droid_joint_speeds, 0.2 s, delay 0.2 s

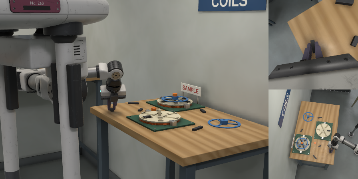R joints -82 87 87 124 123 95 -92, 688 228 23, 32 41 -85, 79 -61 1, 13. Torso joints 576. Base. Camera -518 -915 441, 75 63 -20, 64 -77 0

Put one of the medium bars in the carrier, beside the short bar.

[0.34, 0.22, 0.03, 0.22, -0.20, 0.13, -0.46, 1.00, 0.020, 0.000, 0.000, 0.00]
